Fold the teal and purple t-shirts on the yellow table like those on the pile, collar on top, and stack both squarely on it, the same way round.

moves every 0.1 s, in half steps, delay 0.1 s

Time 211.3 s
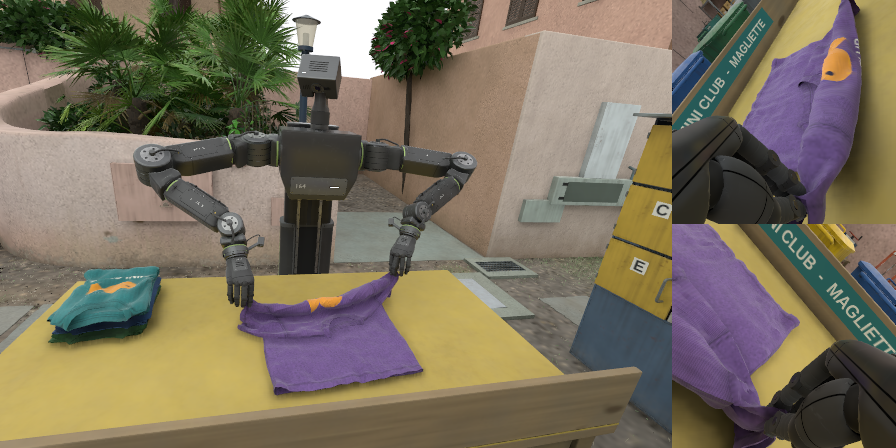C520 R453625432504600493545492411000t513537604i518545606m503540606r489538602l477539592e374550481 L555618476496600492549509587000t512468605i519458605m506458606r489462602l476460591e614542547

R492542522506500502500 L490562525505502497500
R493538521 L489558522505500497500
R495534519506500502500 L491554521505500497500
R494530516 L492548516
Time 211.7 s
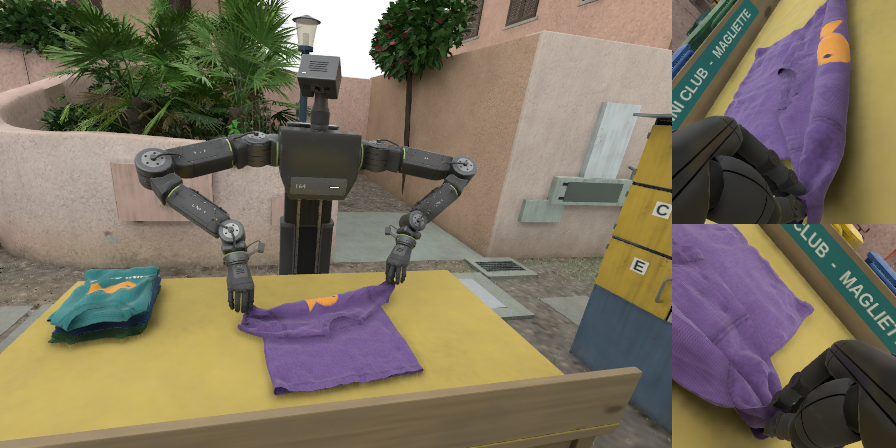C520 R452631435503600495545495411000t513537604i518545606m503540606r489538602l477539592e374552481 L555628479498600495549506587000t512468605i519458605m506458606r489462602l476460591e614546545

R495522512 L491534514
hold
R496506505 L495508506501500498500
hold
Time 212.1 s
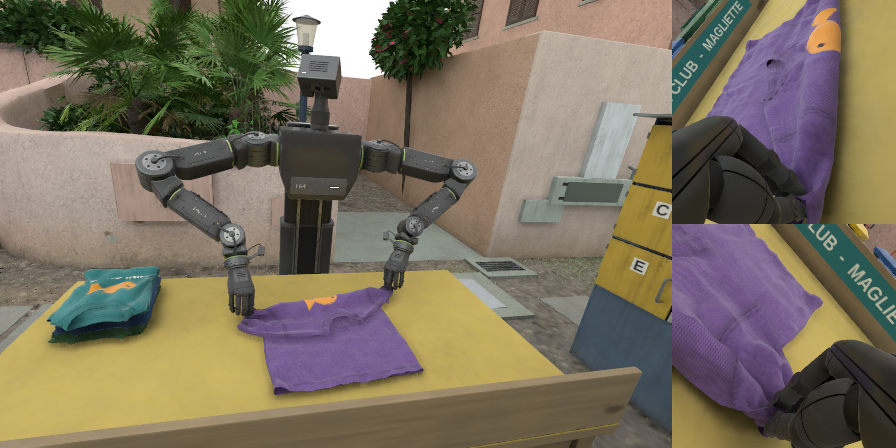C520 R452633436502600496545496411000t513537604i518545606m503540606r489538602l477539592e375553481 L554631480498600496549504587000t512468605i519458605m506458606r489462602l476460591e613547543

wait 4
L495504503
L495506503
hold
hold
hold
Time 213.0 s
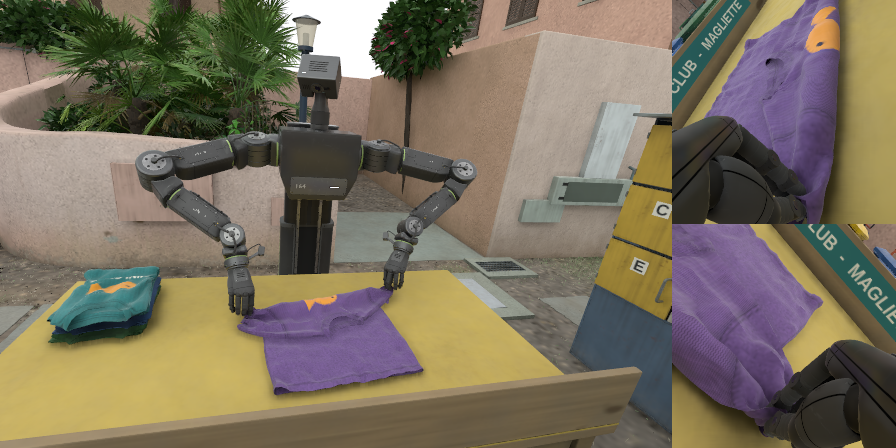C520 R452633436502600496545496411000t513537604i518545606m503540606r489538602l477539592e375553481 L554632480499600496549504587000t512468605i519458605m506458606r489462602l476460591e613547543

Rt505534479l500501500 Lt504470484i497516492
R495502503502498501500t503523487i498487494m501497496r499506501l499506501 L496502505t503480491i498508497m497503497r499494501l498495502
Rt500499498i499506500m500514501r499515501l498515502 L498502506503500500500t501500498i499491500m498491499r499487501l498486502
R492504504t500481500i500517500m500521499r499522500l500523500 L501502506t501515500i500482501m499480500r498476502l500478500
R492504504502500501500t500476501i500519499m500522499r499521500 L501504506504500498500t501519500i499479499m499483499r500484500
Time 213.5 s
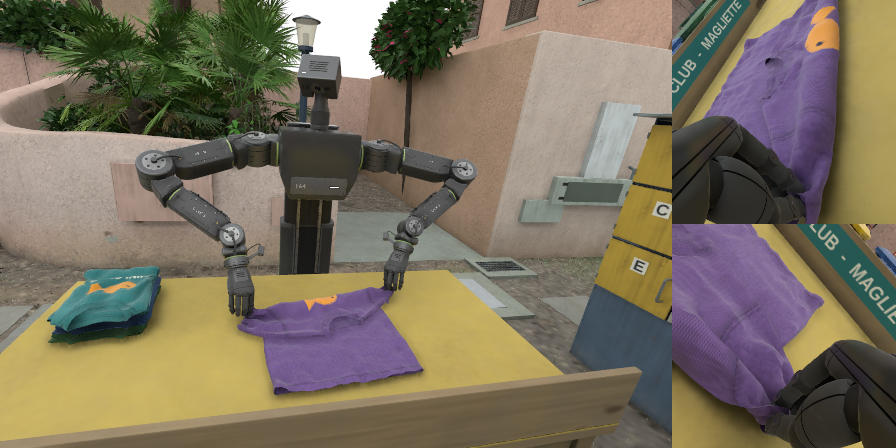C520 R452633437502600497546497411000t513537603i517549606m503546606r488547603l475549593e375553481 L555632480499600497549504587001t512467604i518454606m504453605r488453603l474451593e613547543

R490504502503500503500t500477501i500514498m500515498r501512499 L501504506t500518501m499486500r502491499
R490502502t500490500i500505499m500506499r501506499l501505499 L501504506t500508500i500493499m499495500r502495499l501494499
R490502502t500498500m500501500 L501504506504502498500t500502500m500498500
R492502504502500501500 L502504507l501498500
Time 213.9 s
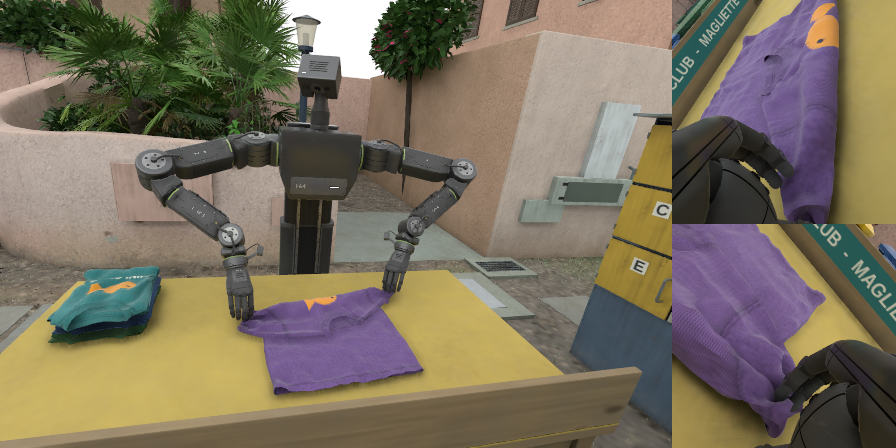C520 R451633437500600498546498411037t513514604i518564605m503564605r489564602l477565592e374552481 L556632481499600498549502587037t513485604i518436605m503436605r490438602l476435592e613547544

R492502504i500499500l500501500 Lt500499500
R493502502503500500500 L499502507501500498500r500499500
R493502502 L498502506501500498500
R495502503502500501500
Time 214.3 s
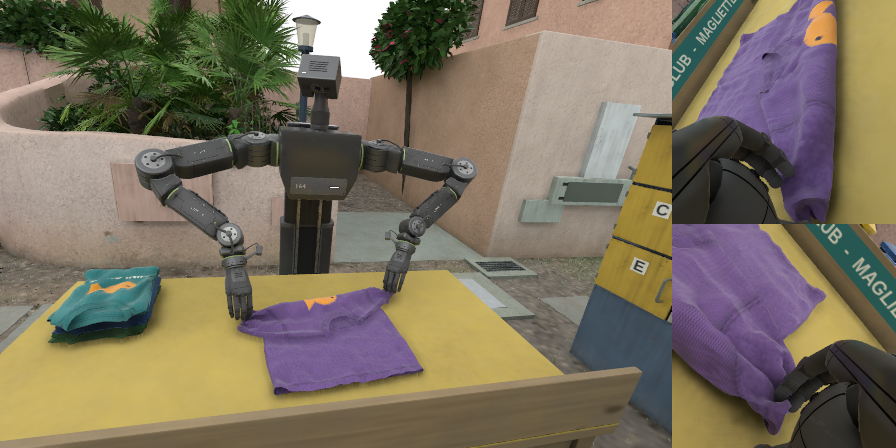C520 R450633437500600500546500411036t513515605i518563605m503563605r489564602l477565592e374552482 L556632481500600499550501587036t513485604i518436605m504437605r490437602l477435592e614546544

L496504505
hold
hold
hold
R490482497 L502482501501496498500
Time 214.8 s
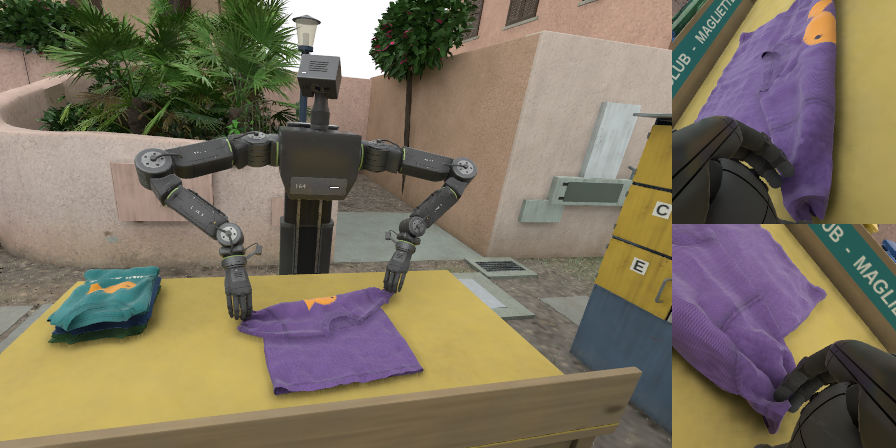C520 R450633437499600500546500411036t513515605i518563605m503563605r489564602l477565592e374552481 L557632482500600500550500587036t513485604i518436605m504437605r490436602l477435592e614546544

R485460493501502498500 L506462499501490498500
R483442489501504498500e502472491 L509444492500484500500
R489436488500506497500e505470488 L509440486502476501500
R502438481498506499500 L502444473500470500500
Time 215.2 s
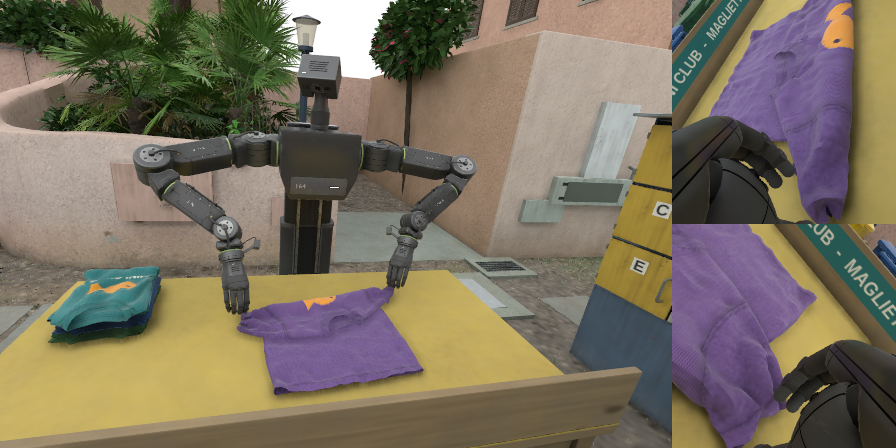C520 R448626436500600500544500410036t513515605i518563605m503563605r489564602l477565592e372548484 L559625480500600500543500590036t513485604i518436605m504437605r490436602l477435592e614544548

R517442470500508500500 L495448459500466500500
R534452456500508500500 L482458443500464500500
R546460447500508500500 L474466434500466500500
R553472445500506500500 L467476434500468500500
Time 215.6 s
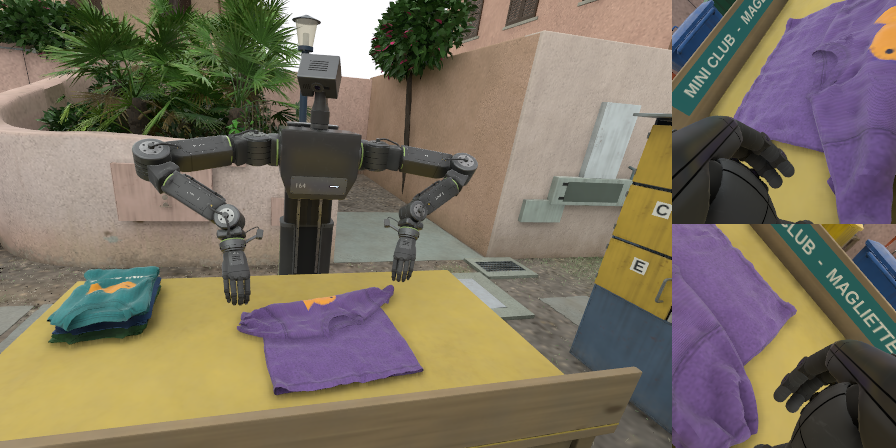C520 R451618431500600500541500409036t513515605i518563605m503563605r489564602l477565592e373545481 L558618474500600500528500596036t513485604i518436605m504437605r490436602l477435592e614542545

R554482451500506500500 L466486438500474500500
R538492467 L472492459498482499500
R521496484 L481498476498490499500
hold
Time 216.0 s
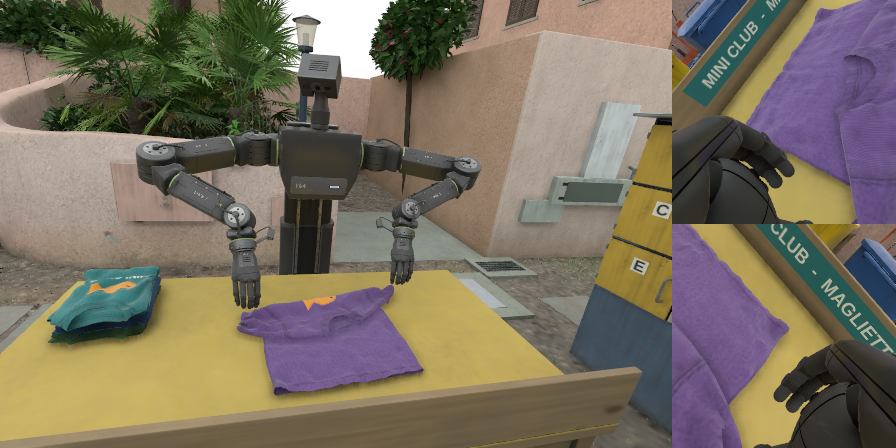C520 R459615423500600501539501408036t513515605i518563605m503563605r489564602l477565592e380545473 L554615464500600501514499599036t513485604i518436605m504437605r490436602l477435592e612543532

hold
hold
hold
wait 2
B496500500
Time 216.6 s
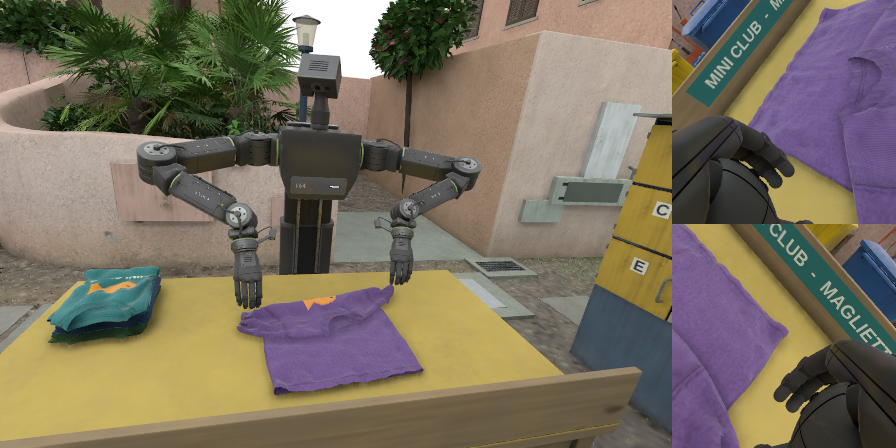C520 R460615423500600500538500408036t513515605i518563605m503563605r489564602l477565592e381545472 L553615464500600500513500599036t513485604i518436605m504437605r490436602l477435592e611543530

B484499499
B468497499
B453496499
B445495501
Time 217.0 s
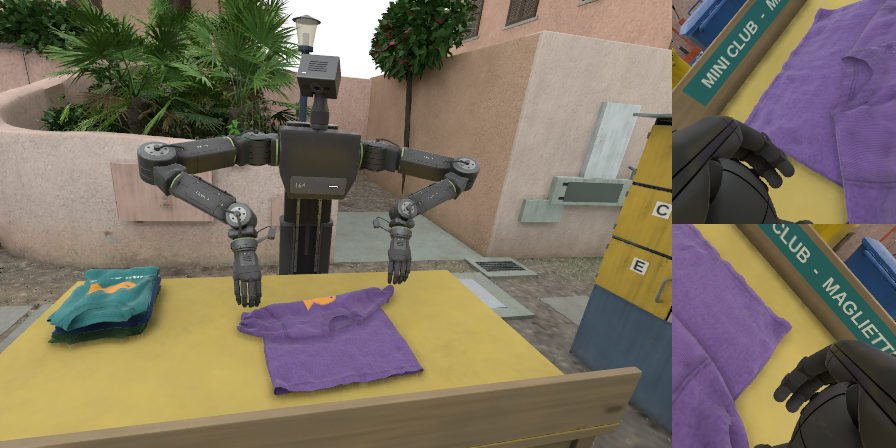C520 R458616428500600501538501407036t513515605i518563605m503563605r489564602l477565592e379545479 L552616468500600501514500599036t513485604i518436605m504437605r490436602l477435592e610543535

B443495498
L485506490 B452497496
B469498498
hold
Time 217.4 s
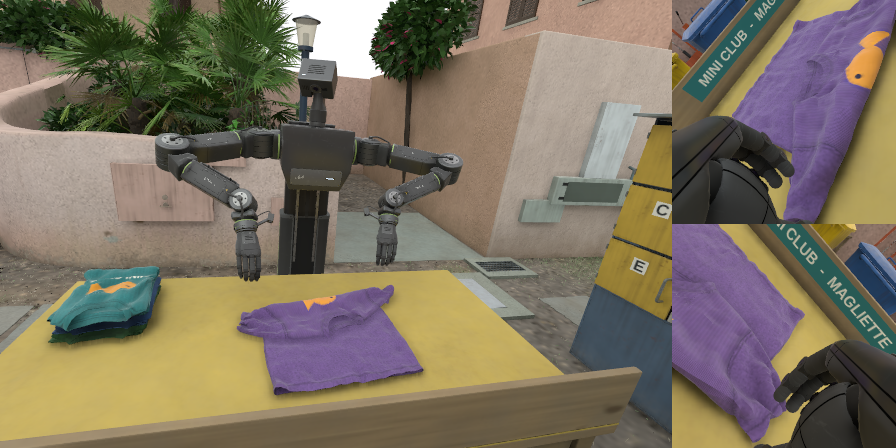C520 R451613453500600499538499407036t513515605i518563605m503563605r489564602l477565592e372546500 L545614493500600499514501599036t513485604i518436605m504437605r490436602l477435592e602543552

hold
hold
hold
hold
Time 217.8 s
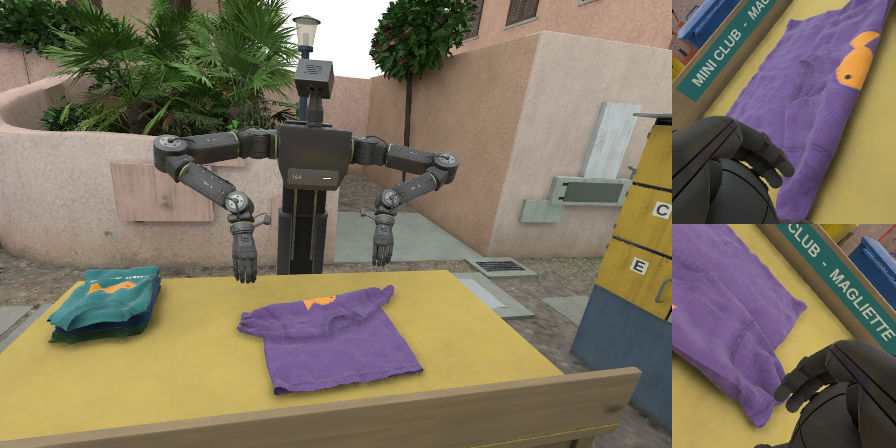C520 R451615452500600501538501407036t513515605i518563605m503563605r489564602l477565592e372546502 L544615492500600500514500599036t513485604i518436605m504437605r490436602l477435592e601544555

hold
hold
hold
R500504497
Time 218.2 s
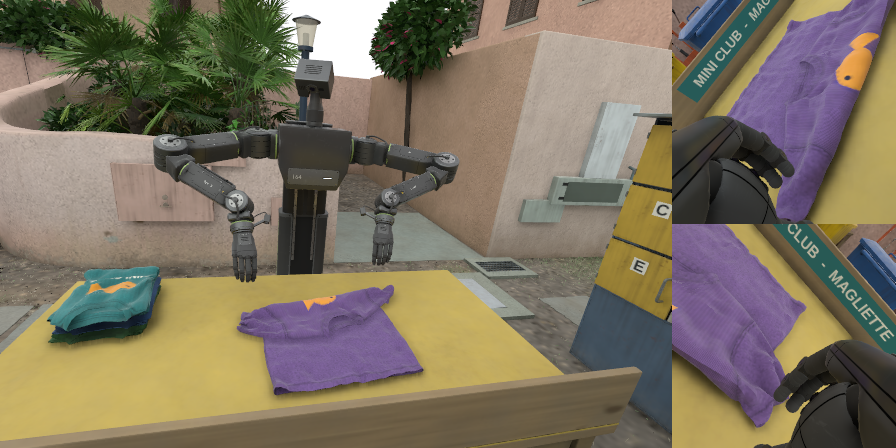C520 R450615453500600500538500407036t513515605i518563605m503563605r489564602l477565592e371546503 L544615493500600500514500599036t513485604i518436605m504437605r490436602l477435592e601543555

hold
hold
R508500491 L490500490500496500500
R523502478500502500500 L487500471500490500500
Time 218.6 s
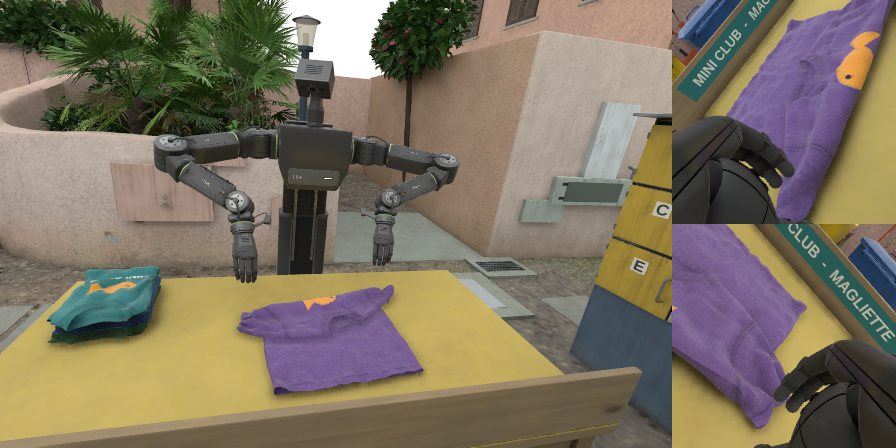C520 R450615453500600500538500407036t513515605i518563605m503563605r489564602l477565592e372546502 L544615493500600500514500599036t513485604i518436605m504437605r490436602l477435592e601544554

R539502462 L483502455500484500500
R548504454498504499500 L479504444498482499500
R554506451498504499500 L477506437498480499500
R556506448498504499500 L475506436498478499500
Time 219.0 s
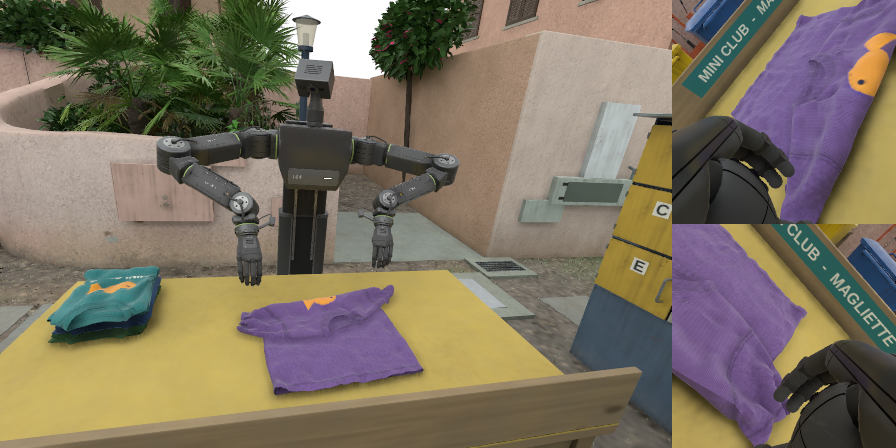C520 R456615448500600500537500407036t513515605i518563605m503563605r489564602l477565592e377546498 L543615487500600500507500600036t513485604i518436605m504437605r490436602l477435592e599544549

R559508448498504499500 L475506433497474500500
R559510448498506499500e597506445 L475508433498472499500e478506458
R558512449497506500500 L475512433498472499500
R556514451497506500500 L475514436498472499500
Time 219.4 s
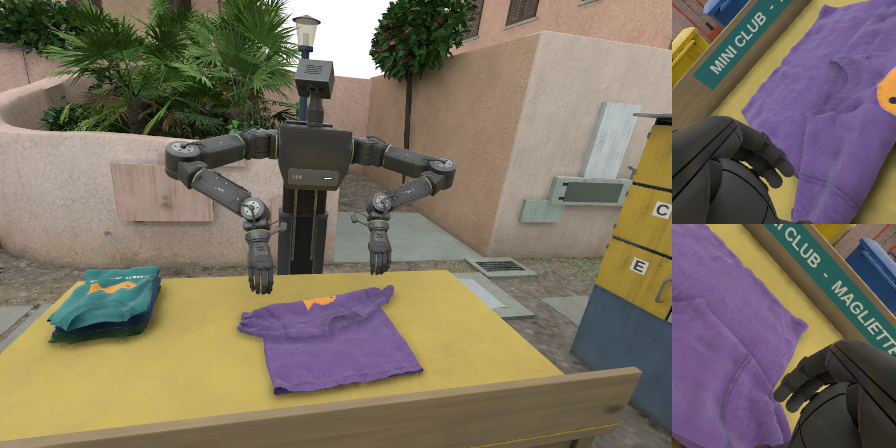C520 R466616439500600500534500406036t513515605i518563605m503563605r489564602l477565592e389548490 L539616475500600499492501600036t513485604i518436605m504437605r490436602l477435592e592546535

R553516455497506500500 L476516438497472500500
R550518458498506499500 L479518441497470500500
R546522463497506497500 L479522444497472500500
R541530466498506499500 L481528448498474499500
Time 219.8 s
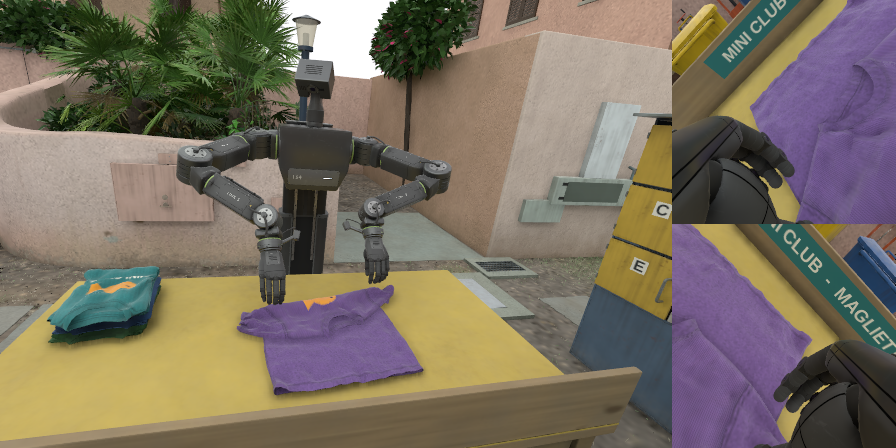C520 R474618432500600499531499405036t513515605i518563605m503563605r489564602l477565592e397550486 L536618467500600499479501598036t513485604i518436605m504437605r490436602l477435592e586549529

R534544471498506499500 L483542455498478499500
R530556476498506499500 L485554462500480500500e476530485
R521562484 L488564474500484500500e484532494
R512564492498504499500 L491562485e492528501
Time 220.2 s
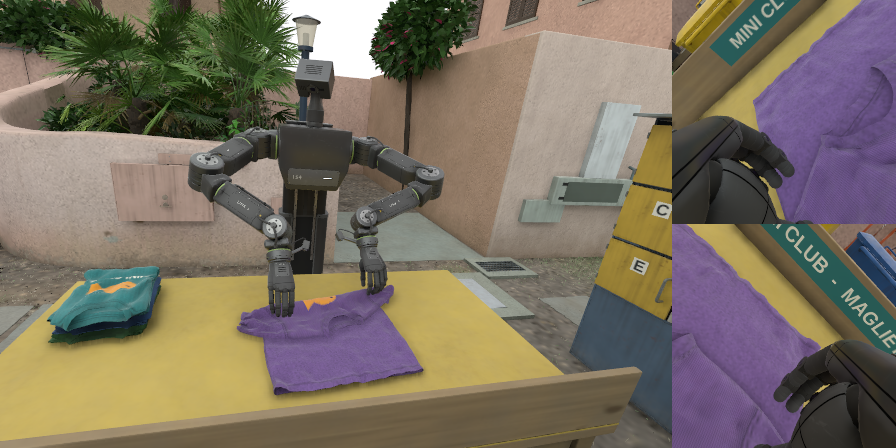C520 R481625427501600499528499404036t513515605i518563605m503563605r489564602l477565592e408556484 L534625458501600499465501594036t513485604i518436605m504437605r490436602l477435592e577554522

R503558497 L495558493
R497550500 L496548499
R496536502 L497534500
L497520500
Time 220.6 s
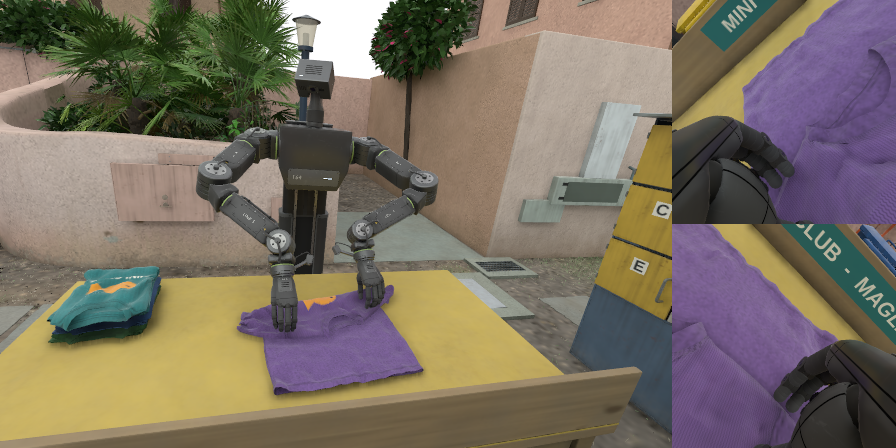C520 R482633426501600498526498404036t513515605i518563605m503563605r489564602l477565592e411560485 L533633457501600499462501593036t513485604i518436605m504437605r490436602l477435592e575558521

hold
hold
hold
hold
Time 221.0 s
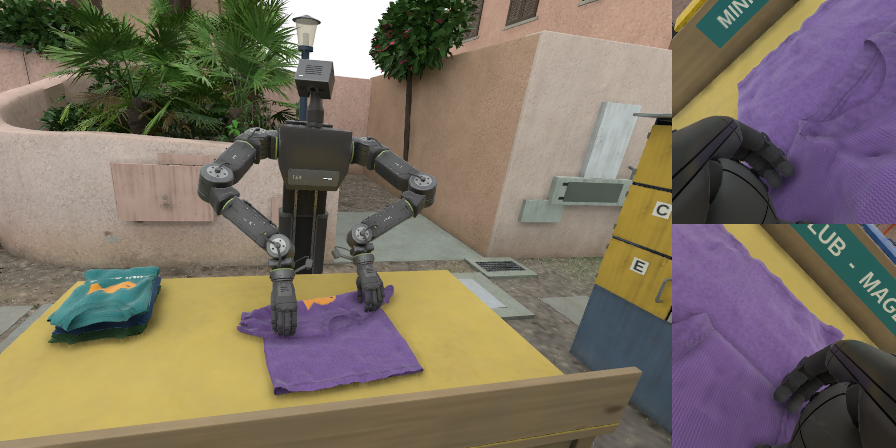C520 R482635426501600498526498404036t513515605i518563605m503563605r489564602l477565592e412561485 L533635457501600499462502593036t513485604i518436605m504437605r490436602l477435592e574559521

hold
hold
R499500502 L498500499
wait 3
R497502500
R497504500 L499502502
R497506500 L499504502
R497508500 L497508500
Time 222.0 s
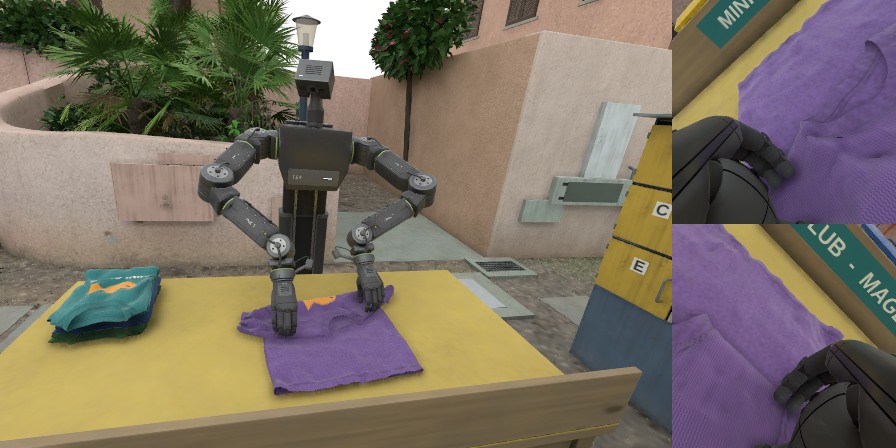C520 R482635426501600498526498404036t513515605i518563605m503563605r489564602l477565592e412562485 L533635457501600498462502593036t513485604i518436605m504437605r490436602l477435592e574559521

R497508500 L497508500
R497508500 L497508500
R497508500 L497508500
R497508500 L497508500
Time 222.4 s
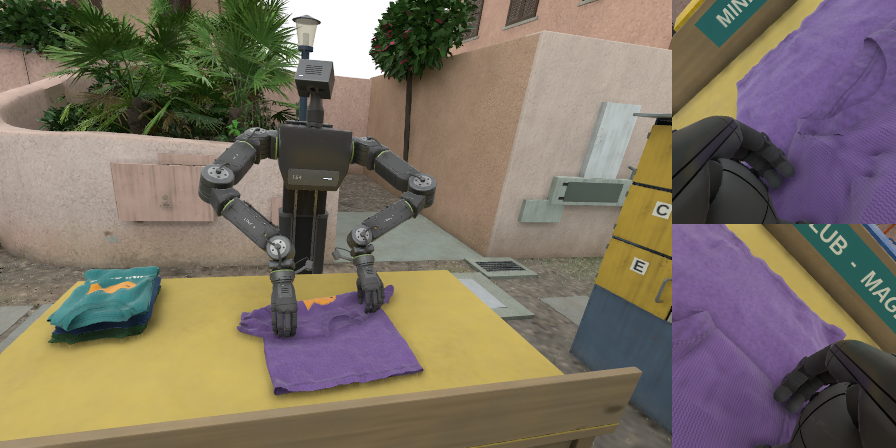C520 R482636426501600498526498404036t513515605i518563605m503563605r489564602l477565592e412562485 L533636457501600499462502593036t513485604i518436605m504437605r490436602l477435592e574560521

R497510500 L497510500
R497508500t499501500
L497508500
R497506500 Li499501500
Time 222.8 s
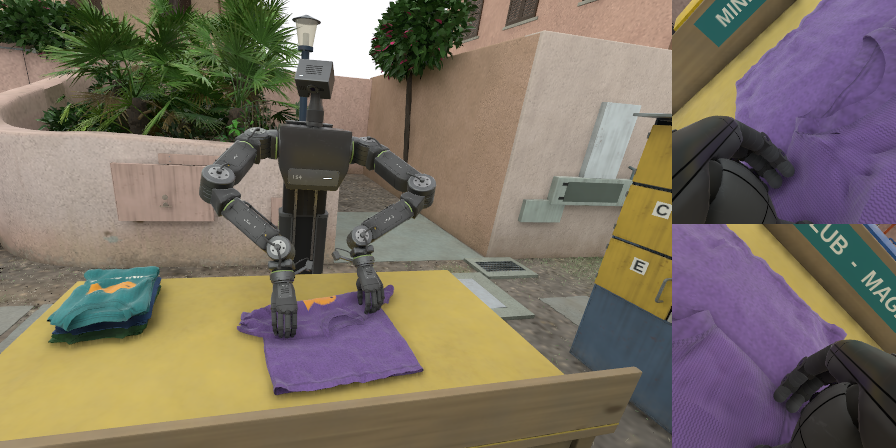C520 R482636426501600498526498404036t513515605i518563605m503563605r489564602l477565592e413562485 L533637457501600498462502593036t513485604i518436605m504437605r490436602l477435592e574560521

hold
Rm500500501
hold
Lm500500501
Ri500500501
Li501501501
hold
Rt500504500i500497500m500497500r500497500l500497500 Lt501498500i500503500m500503500r500503500l500503500
R496508505t500505500i500493500m500494500r500495500l500495500 L497506503t500495501i500507500m500506500r500505500l500505500
R495508506t500505500l500495500 L496508505t500495500i500507499r500505500
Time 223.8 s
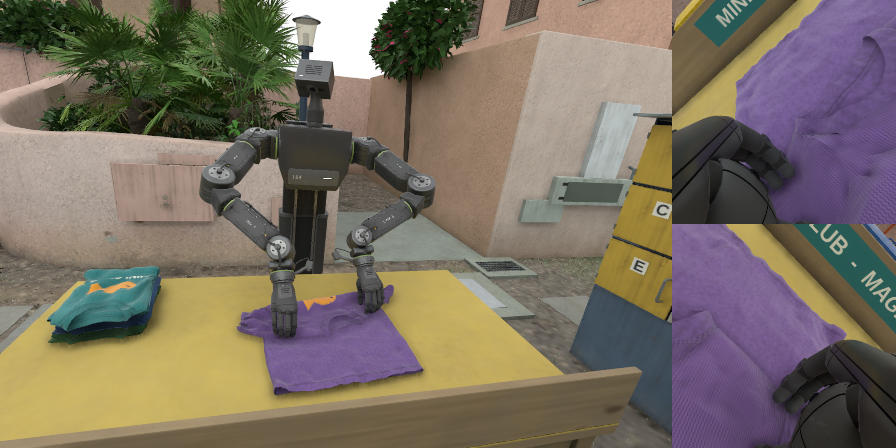C520 R482636426501600498526498404032t513516605i517561606m503561606r489562602l477563592e413562485 L533637457501600498462502593033t512484605i518439606m504439605r490439602l477437592e573560521

R495506509t500505500i500492500m500494500r500495500l500495500 L496506507t500495500i500507500m500505500r500506500l500505500
R495508509t500505500i500492499m500494500r500495500l500495500 L495508509t500494500i500507500m500505500r500506500l500505500
R495508509t500505500i500492499m500494500r500495500l500495500 L495508509m500505500r500506500l500505500
R495508509t500505500i500492500m500494500r500495500l500495500 L494506511t500494500i500507500m500506500r500506500l500505500
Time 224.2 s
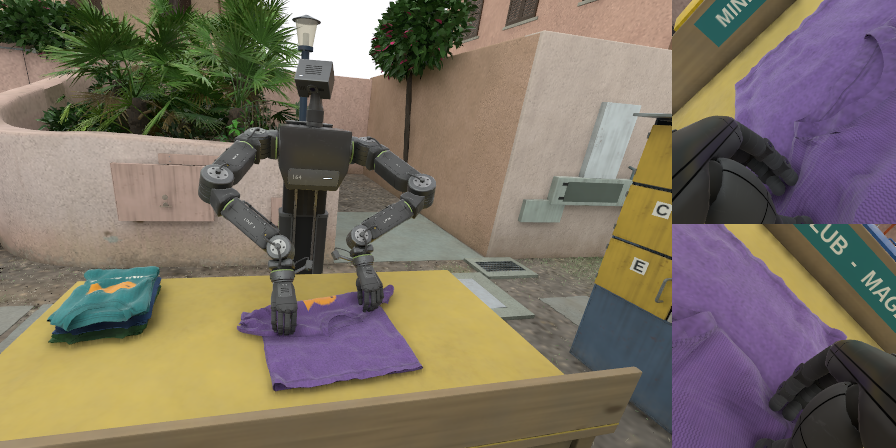C520 R482636427501600498526498404020t512521605i518552606m503554606r489556602l477557592e412562485 L533636458501600498462502593022t512480605i518446606m504445606r490446602l477443592e574561521

R494508511t500506500i500494500m500494500r500495500l500495500 L495508509t500493499i500508499m500506499r500506500l500505500
R492508509t500506500i500493500m500494500r500495500l500495500 L495508509t500493499i500508499m500506499r500506500l500505500
R492508509t500506500i500492499m500494500r500495500l500495500 L495508509t500493500i500508499m500506500r500506500l500505500
R492508509t500507499i500492498m500494499r500495500l500495500 L494508511i500507499r500506500l500505500
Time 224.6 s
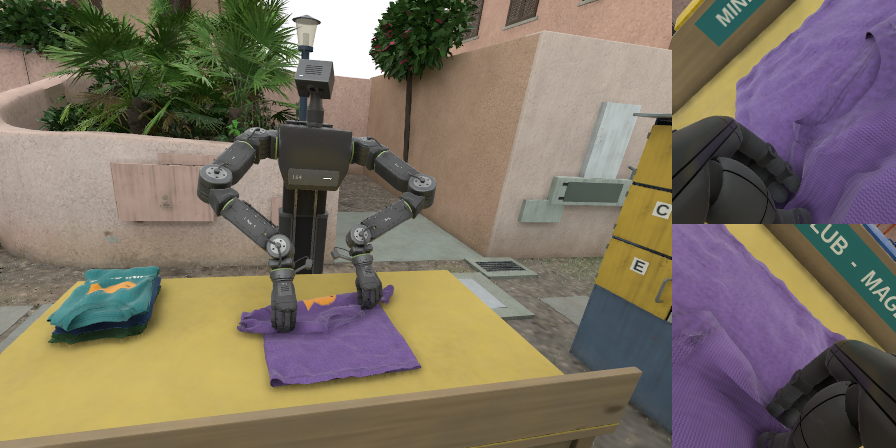C520 R482636428501600498526498404009t512525605i518546607m503547606r489550602l476551592e411562485 L533636459501600498462502593010t513475605i518452606m504451605r490453603l477449592e574561521

R494508511t500507499i500492497m500493499r500495500l501495500 L492508509t500494500i500507499m500505500r500506499l500505500
R494508511t500508499i500497499m500493499r500495500l501494500 L492508509t500492499i500507498m500506499r500506499l500505500
Rt500503499m500493499r500495500l500494500 Lt500492499i500506498m500506499r500505500l500506500
Rt501510497i499495498m501496498r500493500l500494500 Li499504499m500506500l500506500
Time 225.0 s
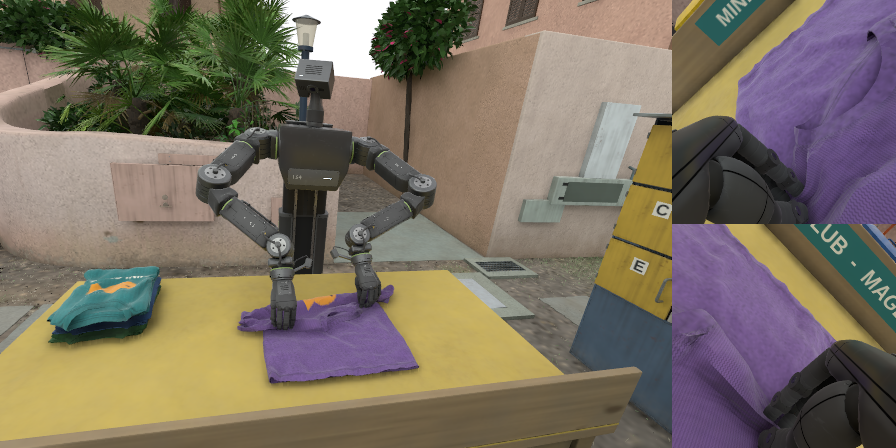C520 R481636429501600498526498404004t512527605i518544606m503543607r489545602l477545592e410562486 L532636460501600498462502593002t512470605i518456606m503456605r490459602l476455592e574561521

Rt503525490i498486494m501493495 Lt500498499i499502500m500505500r500502500
Rt505536482i497480491m502490494 Lt501491497i499505498m500502498
Rt505538479i497478489m501488493 L497508503t502478492i499512495m501505496
L497506503t504468485i498516492m501507495
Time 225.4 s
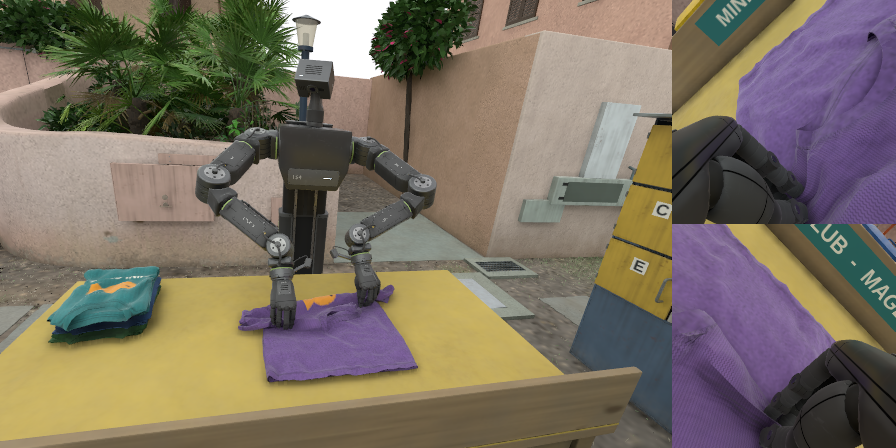C520 R481636429501600498526498404002t513528605i518543606m507543606r489539603l477540592e409562486 L532636460501600498462502593000t512470605i518458605m503458605r490461602l476460592e574561522

Lt504466483i497517492m501508496
Rt505538479 Lt504466483
hold
hold
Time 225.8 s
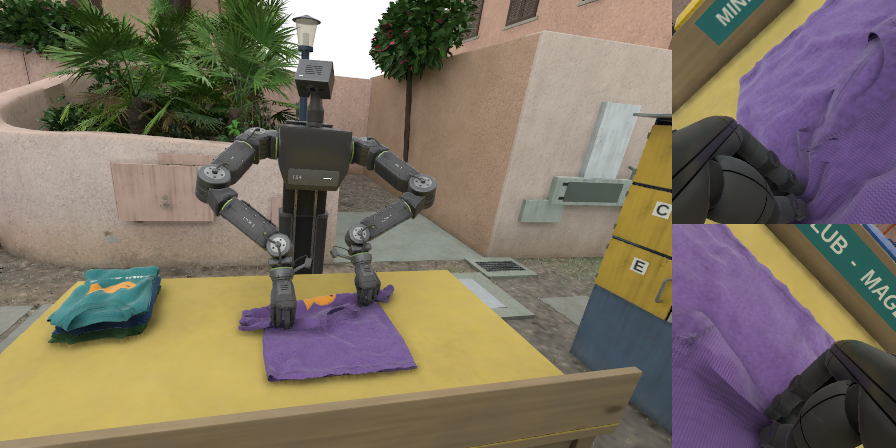C520 R481636429501600498526498404002t513529605i518543606m505544606r489539603l477540592e409562486 L532636460501600498462502593000t513468605i519457606m506458605r490461602l476460592e574561522

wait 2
R495498506 L496498505498500499500
R493488512499500502500 L495490506
R489474517 L493478512497498497500
R487464523497500500500 L492470516
R486456527496500499500 L491466521496498499500
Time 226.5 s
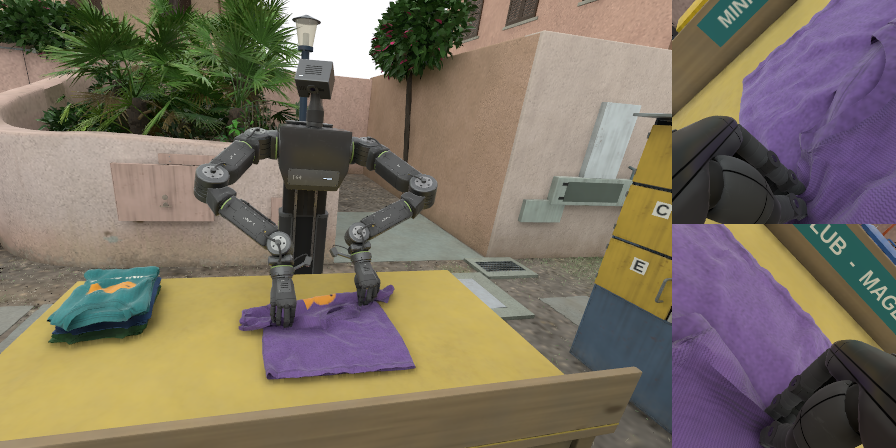C520 R480634431500600497526497404002t513529605i518543606m505544606r489539602l477540592e406561486 L532634461501600497462503592000t513468605i519457606m506458606r490462602l476460592e575560522

R485454531496500499500 L489468522496500499500
R481456536496500499500 L488470524494500498500
R478460539496500499500 L487474525
R478464542496500499500e488478498 L486476527494500498500
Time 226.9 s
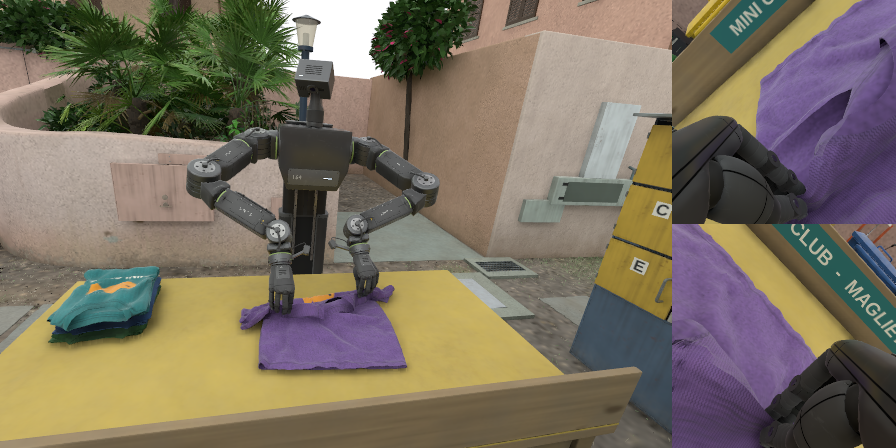C520 R478627436501600495526495404002t513529605i518543606m505544606r489539602l477540592e400558487 L530629465502600495462506592000t513468605i519457606m506458606r490462602l476460592e577559523

R477466546494500498500 L484478528494500498500
R477470546 L485482531e528488523
R476474545496500499500 L484486528497500497500e526490522
R478480542 L486492527497500497500e524486518
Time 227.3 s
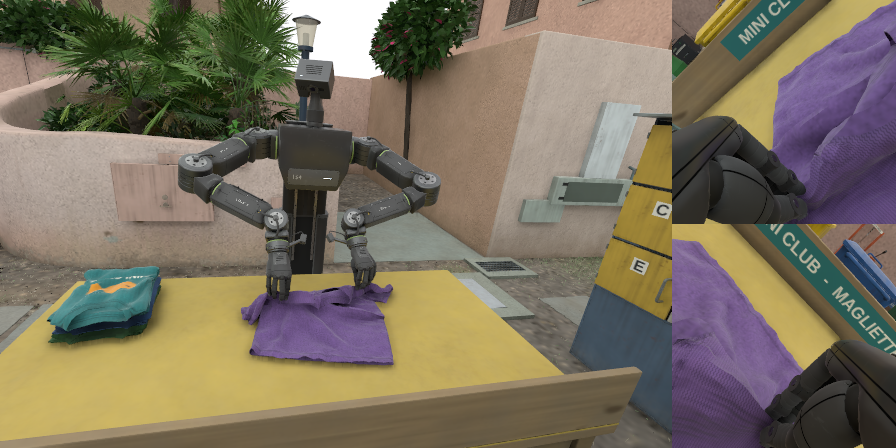C520 R476622442502600492526492404002t513529605i518543606m505544606r489539602l477540592e395556489 L529626468503600492462509592000t513468605i519457606m506458606r490462602l476460592e578558524

R481486536496500499500 L487496523497500497500e523486516
R485492524 L490498515e524486518
R491496514
hold
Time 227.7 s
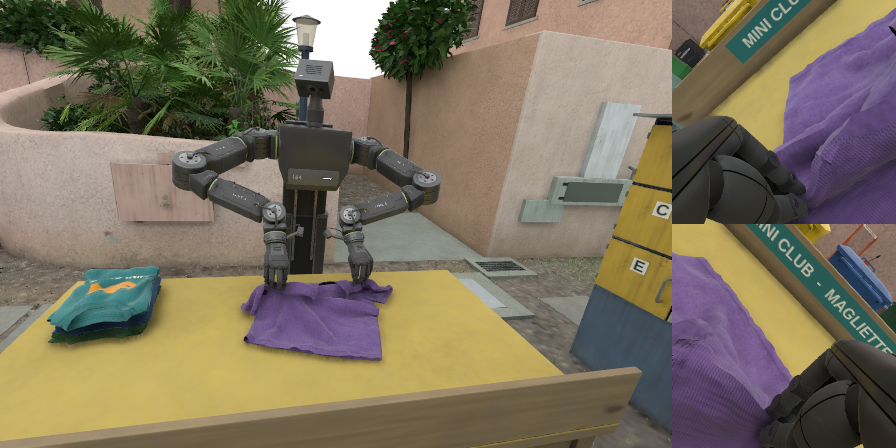C520 R473618447502599490526490404002t513529605i518543606m505544606r489539602l477540592e390555491 L527624472504599490462511592000t513468605i519457606m506458606r490462602l476460592e578557523

hold
hold
L496502502
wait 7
R491502514500498500500 L495502509e527486520
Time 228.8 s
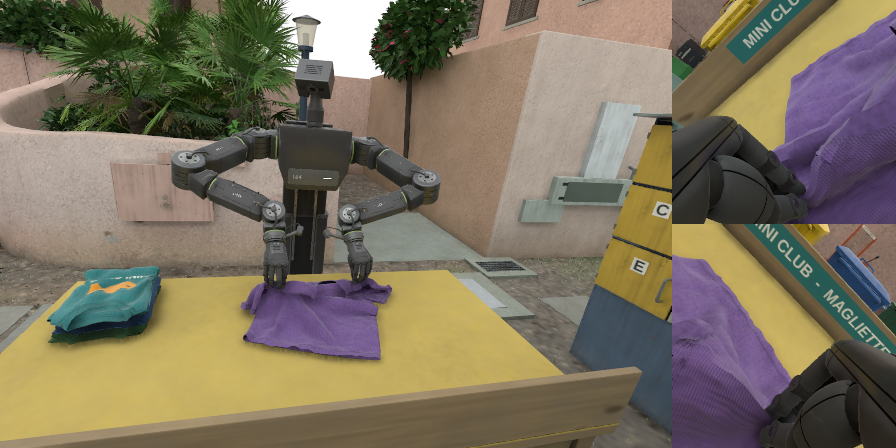C520 R473618448502599490526490404002t513529605i518543606m505544606r489539602l477540592e390555491 L527624472504599490462511592000t513468605i519457606m506458606r490462602l476460592e578557523

R488502527 L493502518500502500500e527484520
R484504541498496499500 L490502525e527478517
R482504550 L487502531500502500500e524476515
R478506555498496499500 L486504535500502500500e521468509
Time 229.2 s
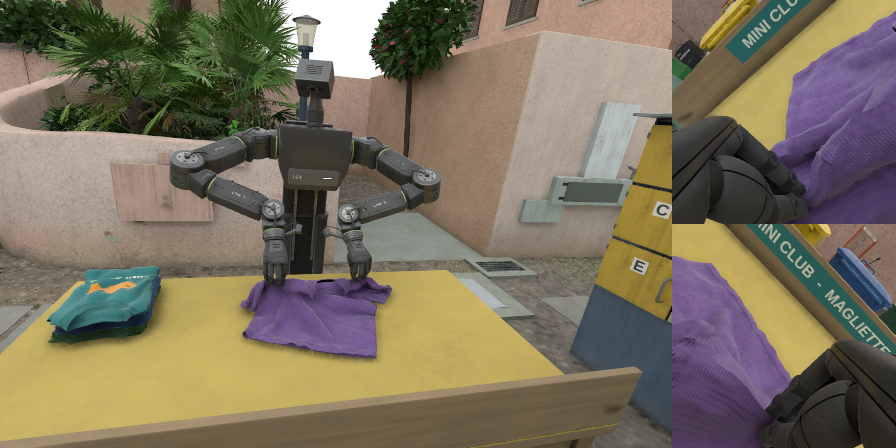C520 R471618452502599489527489404002t513529605i518543606m505544606r489539602l477540592e388555492 L526624475504599490463511592000t513468605i519457606m506458606r490462602l476460592e578555522

R477506559498496499500 L487504538501502498500e517460504
R477508562498494499500 L487506541501502498500e510454498
R476508563497494497500 L488506542501504498500e508448496
R477512562 L488508542e501450493
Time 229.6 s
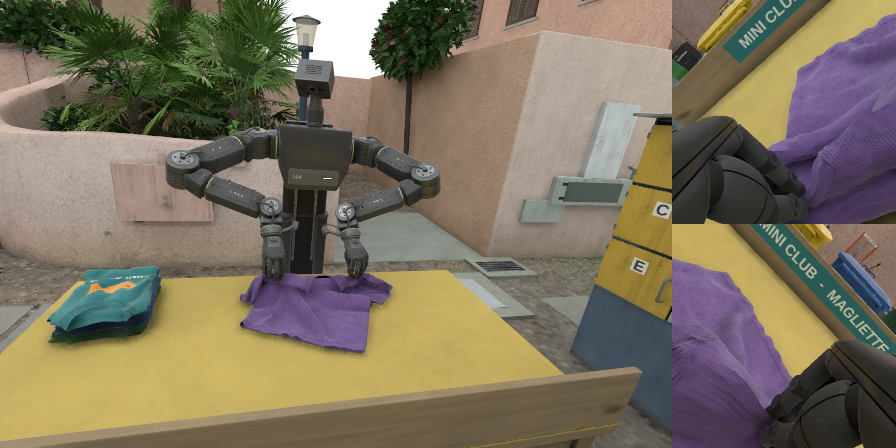C520 R468619461503599488530488405002t513529605i518543606m505544606r489539602l477540592e384555495 L524625481503599490464510593000t513468605i519457606m506458606r490462602l476460592e576551520

R477516562498496499500m500486493 L488508542501504498500e498454493
R480522559498496499500 L486514543e493456489
R480528556 L487518541e490464490
R481536554501496498500t505538479i497477488 L489524538501502498500e485466487
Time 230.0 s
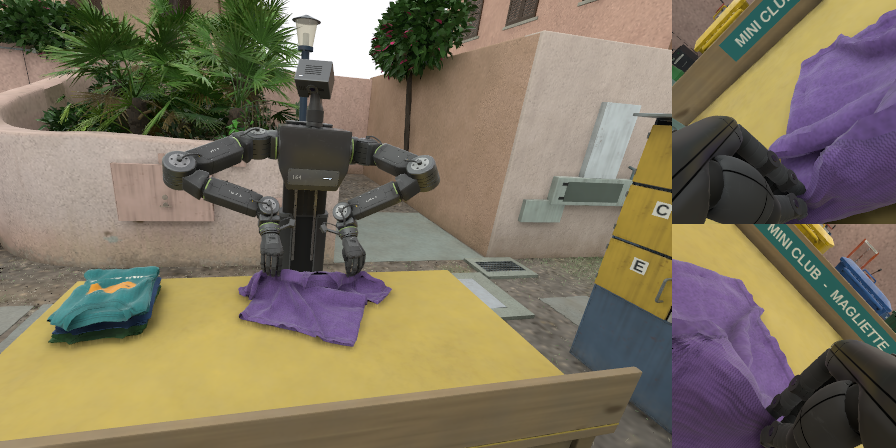C520 R466621471504599487532486406001t512529605i518543606m501543607r489539602l477540592e379557498 L522626488503599490466510594000t513468605i519457606m506458606r490462602l476460592e572544515

R482544550501496498500 L491528536501504498500e483474489
R484548544 L490530534e483480489
R485550540500496500500 L489532529500504500500e485486490
R486546533m504486493 L488530527e486490491
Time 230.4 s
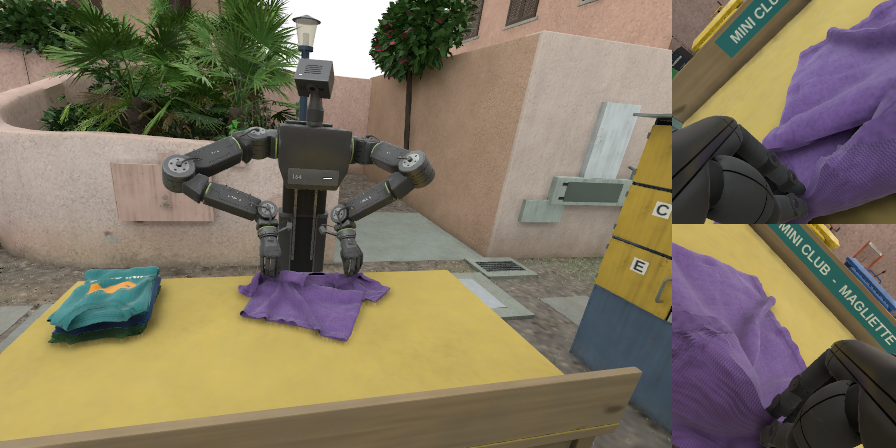C520 R463627478505599487533487407001t512530605i518543606m501543607r489538602l477540592e378560501 L521630493504599490468510594000t513468605i519457606m506458606r490462602l476460592e565541511

R488540527 L491526521500502500500e493496496
R492530519t505539478 L493518515e502496501
R494518511
hold
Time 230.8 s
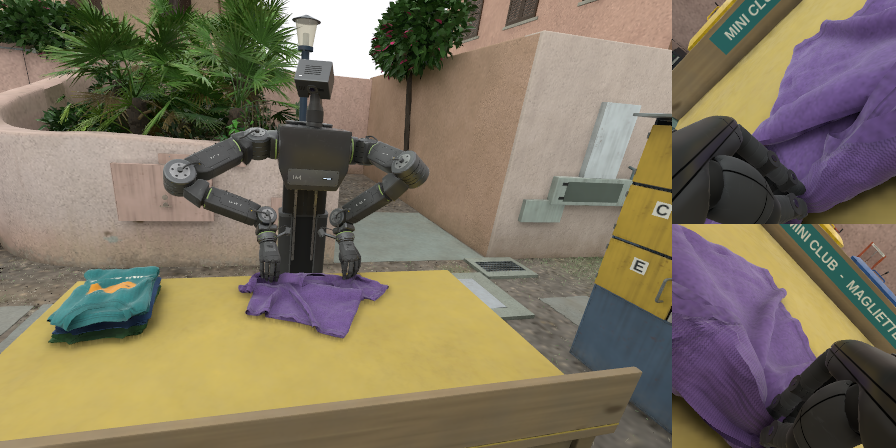C520 R462633482505599487535486407001t513529605i518543606m501542607r489538602l477540592e377564503 L520634497503599490469510594000t513468605i519457606m506458606r490462602l476460592e559541508

Rm503486492
hold
hold
Rt505539478
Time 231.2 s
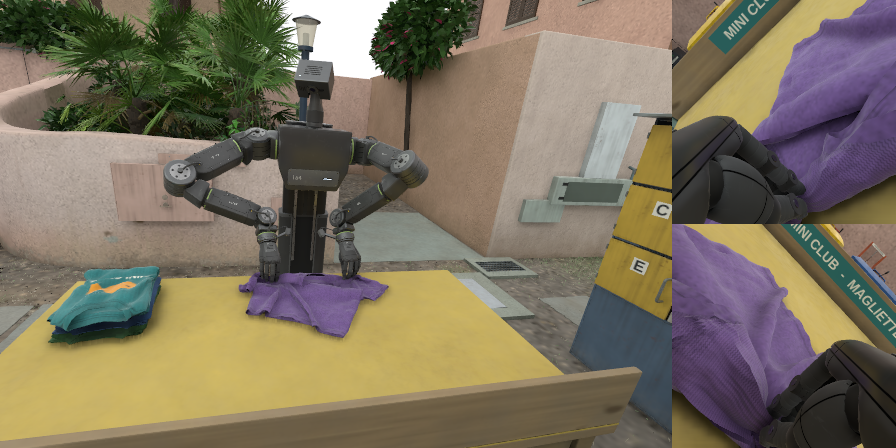C520 R462633483505599487534487407001t513530605i518543606m504543607r489538602l477540592e377564503 L520634497503599490469510594000t513468605i519457606m506458606r490462602l476460592e558541508

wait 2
Rt504533483i498482491m500490493r500503501l499503501 L497502500t503474487i498513494m498506496r499497501l499497501
R496504502503500500500t501512494i499499498m500504497r499513501l498511501 L497502503502500501500t501493496i499498499m498494499r499487501l498488501
R496504505504500501500t500491499i500516499m501517498r500520501l499521501 L496502505503500500500t499512499i499485500m499485500r499479500l499479501
R496504505506500502500t500484500i500518500m501517500r499520499l501521499 L495502506504500501500t498518500i495485499m500481500r500481500l501478499
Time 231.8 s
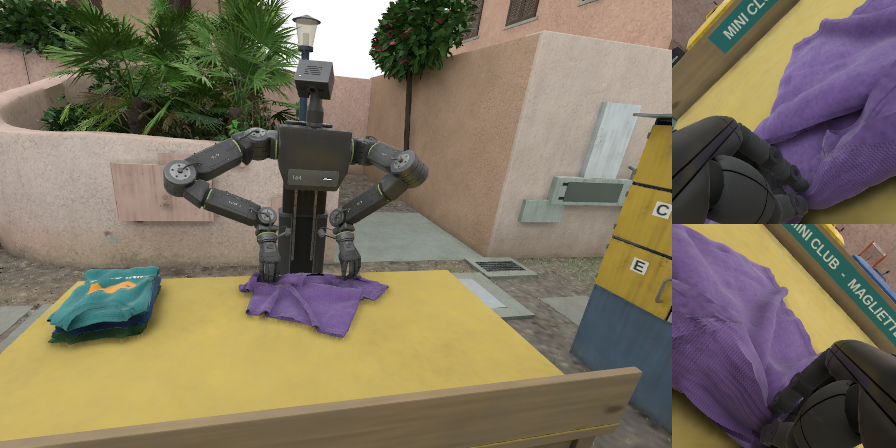C520 R462633483505599489535488407004t513531603i518548606m502548605r488549603l475550593e377564503 L520634497503600491469509595002t513467604i520453606m504452605r488451603l474450593e558541508

R495504506507500504500t500481501i500519499m502517500r501513499 L495502506504500501500t499522500i497481498m500483500r501489499l502486499
R495504506507500504500t500489501i500510500m501508500r501508499 L495502506504500501500t500511500i498490499m500491500r501493499
R495502506509500502500t500497500i500502500l501503499 L496502507506500502500t500503500i500495500l501498499
R495502506509500502500i500499500 L496500507506500502500
